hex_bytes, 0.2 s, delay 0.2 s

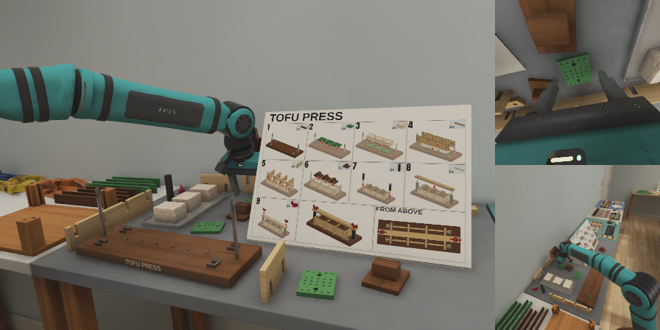R -12 296 979, 13 94 31, -91 -1 41, 76. Base. Camera 1185, -2 22 98, 100 7 0

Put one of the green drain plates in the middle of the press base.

82E7F487680C7F37FC5AC800800800
